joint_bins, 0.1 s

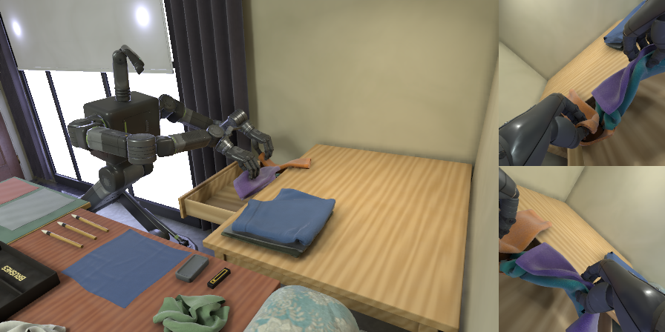R joints 97 4 -96 81 -141 68 -100, 615 110 819, 22 4 -98, 96 18 22, 8, tips 17 45 122, 21 68 125, 4 68 125, -13 62 121, -27 66 109. L joints 42 48 -22 112 35 -75 32, 576 301 819, 21 -1 -98, -98 1 -21, 0, tips 15 -41 123, 20 -55 126, 3 -56 125, -13 -49 121, -27 -52 109. Torso joints 172. Base. Camera 1313 -963 1413, -50 77 -40, 85 52 -7

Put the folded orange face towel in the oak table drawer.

127 132 127 133 127 128 129 0 128 128 128 128 128 128 128 128 128 128 128 128 128 128 128 125 126 126 131 123 126 132 0 128 128 128 128 128 128 128 128 128 128 128 128 128 128 128 128 128 128 128
